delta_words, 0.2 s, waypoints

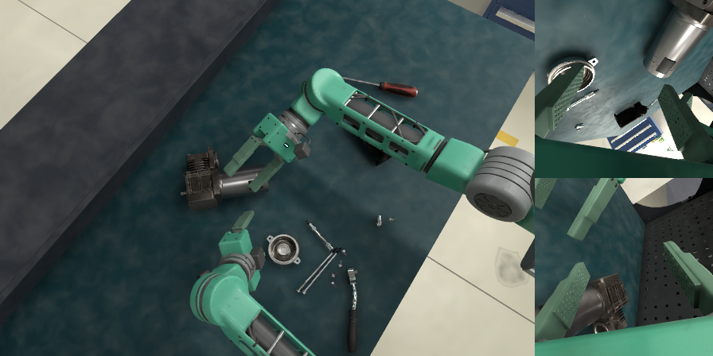R -78 851 329, -69 33 -64, -45 -89 2, 90. L -59 937 226, 18 75 63, -22 -60 77, 90. Base. Camera 1033, -3 93 36, 100 3 0

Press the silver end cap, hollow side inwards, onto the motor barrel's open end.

R right 14 up 10 near 3 tipnear 12 cw 2 tipright 1 L right 16 down 1 near 8 tipnear 3 cw 10 tipleft 8
